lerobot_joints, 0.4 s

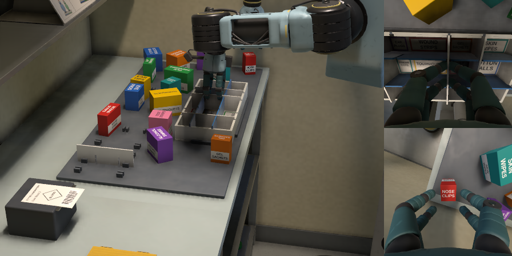R joints 82 52 -90 75 -93 82 160, 552 -340 114, 1 0 -100, 72 69 1, 44, tips 19 -30 131, 19 30 131, -19 31 131, -19 -31 131. L joints 81 11 -98 77 -97 78 -1, 487 3 66, 1 1 -100, 37 -93 -1, 0, tips 19 7 130, 19 -6 131, -19 -7 130, -19 6 131. Torso joints 675. Base. Camera -385 1480 810, 48 -75 -45, -84 -54 0
{"right_j1.pos": 82.1, "right_j2.pos": 51.8, "right_j3.pos": -90.2, "right_j4.pos": 75.1, "right_j5.pos": -93.3, "right_j6.pos": 82.1, "right_j7.pos": 159.9, "right_grip.pos": 40, "right_thumb_x.pos": 18.6, "right_thumb_y.pos": -30.4, "right_thumb_z.pos": 131.0, "right_index_x.pos": 18.6, "right_index_y.pos": 30.2, "right_index_z.pos": 131.4, "right_middle_x.pos": -18.6, "right_middle_y.pos": 30.7, "right_middle_z.pos": 130.9, "right_ring_x.pos": -18.6, "right_ring_y.pos": -31.1, "right_ring_z.pos": 131.2, "left_j1.pos": 80.7, "left_j2.pos": 11.5, "left_j3.pos": -98.5, "left_j4.pos": 76.9, "left_j5.pos": -97.4, "left_j6.pos": 78.3, "left_j7.pos": -1.3, "left_grip.pos": 0, "left_thumb_x.pos": 18.6, "left_thumb_y.pos": 6.6, "left_thumb_z.pos": 130.3, "left_index_x.pos": 18.6, "left_index_y.pos": -6.5, "left_index_z.pos": 131.1, "left_middle_x.pos": -18.6, "left_middle_y.pos": -7.0, "left_middle_z.pos": 130.2, "left_ring_x.pos": -18.6, "left_ring_y.pos": 6.2, "left_ring_z.pos": 130.7, "t1.pos": 675.0, "forward.pos": 0.0, "left.pos": 0.0, "turn_left.pos": 0.0}

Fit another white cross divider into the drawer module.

{"right_j1.pos": 82.1, "right_j2.pos": 51.7, "right_j3.pos": -90.2, "right_j4.pos": 74.9, "right_j5.pos": -93.2, "right_j6.pos": 82.1, "right_j7.pos": 159.9, "right_grip.pos": 41, "right_thumb_x.pos": 18.7, "right_thumb_y.pos": -31.5, "right_thumb_z.pos": 130.6, "right_index_x.pos": 18.6, "right_index_y.pos": 30.6, "right_index_z.pos": 131.4, "right_middle_x.pos": -18.6, "right_middle_y.pos": 31.5, "right_middle_z.pos": 130.9, "right_ring_x.pos": -18.6, "right_ring_y.pos": -31.8, "right_ring_z.pos": 130.5, "left_j1.pos": 80.4, "left_j2.pos": 11.5, "left_j3.pos": -98.6, "left_j4.pos": 76.6, "left_j5.pos": -97.6, "left_j6.pos": 77.9, "left_j7.pos": -1.5, "left_grip.pos": 0, "left_thumb_x.pos": 18.6, "left_thumb_y.pos": 7.2, "left_thumb_z.pos": 129.9, "left_index_x.pos": 18.6, "left_index_y.pos": -6.0, "left_index_z.pos": 130.6, "left_middle_x.pos": -18.6, "left_middle_y.pos": -7.1, "left_middle_z.pos": 129.6, "left_ring_x.pos": -18.6, "left_ring_y.pos": 6.2, "left_ring_z.pos": 130.2, "t1.pos": 675.0, "forward.pos": 0.0, "left.pos": 0.0, "turn_left.pos": 0.0}
